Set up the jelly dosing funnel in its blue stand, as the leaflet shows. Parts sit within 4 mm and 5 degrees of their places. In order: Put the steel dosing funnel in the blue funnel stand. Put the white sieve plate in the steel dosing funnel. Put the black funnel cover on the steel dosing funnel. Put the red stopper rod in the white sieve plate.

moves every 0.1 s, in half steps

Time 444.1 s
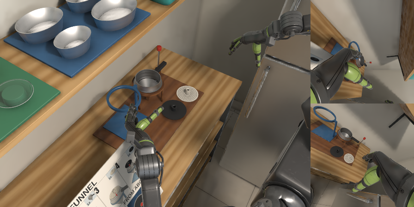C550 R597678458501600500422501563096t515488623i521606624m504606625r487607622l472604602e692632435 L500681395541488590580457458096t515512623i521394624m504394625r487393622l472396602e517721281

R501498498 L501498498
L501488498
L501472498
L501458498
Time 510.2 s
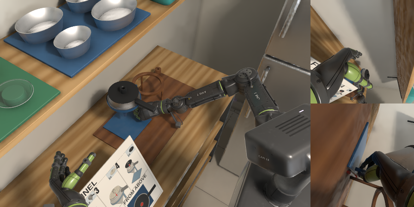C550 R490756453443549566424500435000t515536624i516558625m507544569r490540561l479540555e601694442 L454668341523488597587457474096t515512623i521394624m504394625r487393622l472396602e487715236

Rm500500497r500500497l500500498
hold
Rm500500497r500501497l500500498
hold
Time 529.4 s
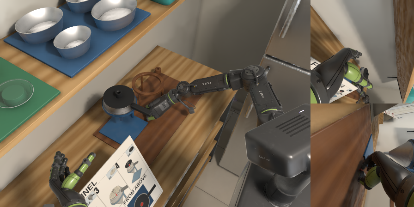C550 R504763453445574538444500417000t518534606i519554607m507544565r491541558l479540553e607690442 L453668341523488597587457474096t515512623i521394624m504394625r487393622l472396602e487715236

R499480497t500499499i500498499m500501499r499502499l500501499
R498480495m500501501r499501501l500500501
R498480495t499501499i500498500m500500503r500500502l500500502
R498484495t500501500r500500503
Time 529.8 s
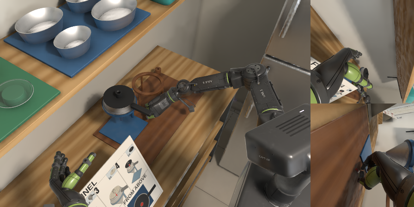C550 R503760453445574538443500418000t518533605i519552607m507544565r490542558l478541553e607688442 L454668341523488597587457474096t515512623i521394624m504394625r487393622l472396602e487715236

R497490496t500502500i500498500r500500502
Rt500504501i500500501m500500508r500499507l501498506
R501496498t500504501
Rt500504501r500499505
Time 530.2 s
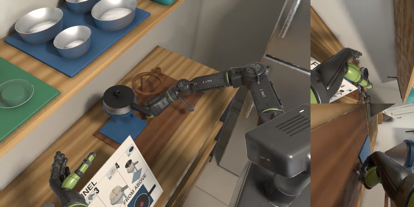C550 R503759453445574538443500418000t517537606i519551608m507543572r490541564l479539558e607688442 L454668341523488597587457474096t515512623i521394624m504394625r487393622l472396602e487715236

Rt500504500
Rt500505500
Rt500500499i500499499
Rt500502498i500496498m500500499r500500499l500500499
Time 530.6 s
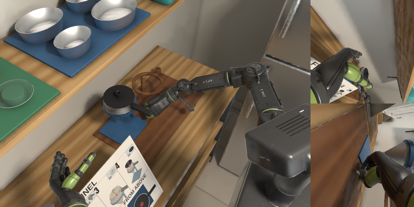C550 R503758453445574538443500418000t517540606i519552608m507544574r490540566l479539559e607688442 L454668341523488597587457474096t515512623i521394624m504394625r487393622l472396602e487715236

R512488490i501496498m500500497r500500497l500500498
R526476482l500500497
R533468477m500500497r500500497
R536464476m500500497r500501498l500501498
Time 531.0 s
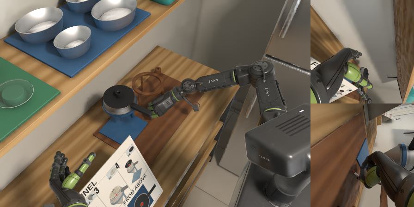C550 R508754449445574538443500418000t517540606i520551608m507544571r490540563l479539556e613685442 L454668341523488597587457474096t515512623i521394624m504394625r487393622l472396602e487715236

R534456479499500497500r500501498
R530446487498500492500
R523430494496500486500
R520414504494500481500m500500499
